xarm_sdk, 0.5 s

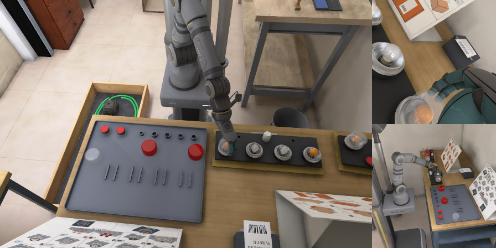R 437 194 958, 1 0 -100, 93 37 1, 49, tips 13 6 104, 20 68 105, 5 69 104. Base. Camera 871 110 1735, -55 -8 -83, -10 99 -3
arm.set_servo_cartesian([436.6, 193.8, 958.0, 179.6, 0.0, 112.0])
arm.set_gripper_position(519)
arm.move_thumb(13.2, 6.3, 104.2)
arm.move_index(20.4, 67.8, 104.6)
arm.move_middle(4.9, 68.6, 104.1)
base.move(0.0, 0.0, 0.0)

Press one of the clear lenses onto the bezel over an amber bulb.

arm.set_servo_cartesian([436.0, 193.3, 961.1, 180.0, 0.1, 112.2])
arm.set_gripper_position(523)
arm.move_thumb(13.5, 5.4, 104.3)
arm.move_index(20.5, 69.6, 105.0)
arm.move_middle(5.1, 70.0, 104.6)
base.move(0.0, 0.1, 0.0)
